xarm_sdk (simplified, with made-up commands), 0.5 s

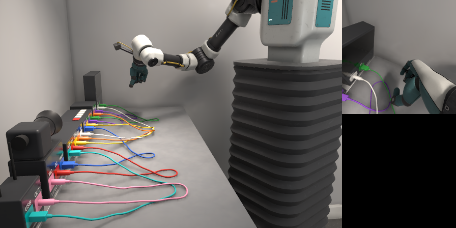R 337 -552 918, 21 -15 -97, -58 -81 0, 25, tips 17 20 107, 17 75 108, 7 44 74, -10 41 65, -21 39 59. Base. Camera 912 567 1132, -56 -79 -26, -82 58 0
arm.set_servo_cartesian([336.9, -552.0, 917.7, -179.9, -14.7, -35.5])
arm.set_gripper_position(218)
arm.move_thumb(16.7, 19.6, 106.7)
arm.move_index(16.7, 74.7, 107.7)
arm.move_middle(6.5, 43.7, 73.8)
arm.move_ring(-10.1, 40.8, 65.1)
arm.move_little(-21.5, 38.8, 59.3)
base.move(0.0, 0.0, 0.0)

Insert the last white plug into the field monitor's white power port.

arm.set_servo_cartesian([333.3, -549.8, 919.8, -179.8, -14.2, -35.6])
arm.move_index(16.1, 75.1, 107.4)
arm.move_middle(6.5, 43.7, 73.9)
arm.move_ring(-10.1, 39.8, 66.1)
arm.move_little(-21.4, 38.8, 59.9)
base.move(0.0, -0.1, 0.0)
